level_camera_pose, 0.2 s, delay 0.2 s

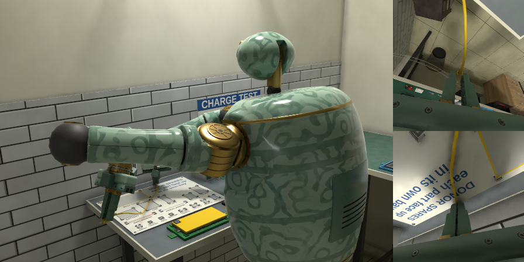R -182 577 1416, -12 90 43, -97 0 -26, 1. L -262 485 948, -25 88 -40, 84 -1 -54, 11. Base. Camera 604, -1 26 97, 100 3 0
R454644604488590543403500474001 L434621487475588460584499446011 B500500500

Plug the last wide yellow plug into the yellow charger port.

R464641592488590543403500474000 L435621487475588460584499446000
